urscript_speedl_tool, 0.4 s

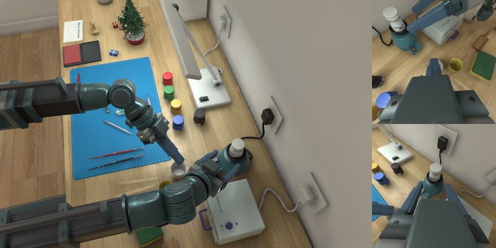R 103 709 335, 50 57 65, 80 -1 -60, 58. L -20 740 354, 58 70 -42, -49 -11 -86, 0. Camera 820, 0 84 54, 100 0 0

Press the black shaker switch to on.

speedl(in_tool([0.022, 0.010, 0.049, 0.21, -0.04, -0.15]), a=5) # right
rq_move(70) # right
speedl(in_tool([0.024, -0.036, 0.035, -0.25, -0.12, 0.19]), a=5) # left
rq_move(254) # left
